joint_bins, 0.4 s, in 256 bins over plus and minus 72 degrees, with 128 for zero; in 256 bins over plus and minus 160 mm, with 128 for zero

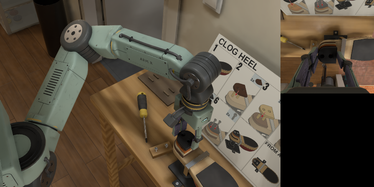R joints -50 112 70 108 -118 -101 -75, 640 -73 960, 0 0 -100, 18 -98 0, 51. Torso joints 557. Base. Camera 319 -461 1691, 28 60 -75, 91 -42 0

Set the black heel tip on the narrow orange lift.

128 128 129 128 129 128 128 95 128 128 128 128
